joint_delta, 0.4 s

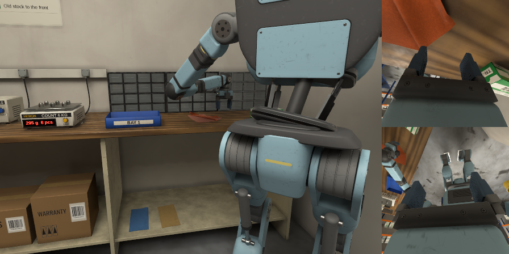R joints 131 1 -96 73 -49 97 -108, 502 96 1495, 0 0 -100, 0 -100 0, 94. L joints 10 51 -11 102 52 -100 71, 498 516 942, -2 2 -100, 82 -58 -3, 70. Torso joints 412. Camera -863 -145 1162, 81 54 -23, 56 -83 0

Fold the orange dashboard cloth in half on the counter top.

R499498500497500501499500 L514491485458492516472460
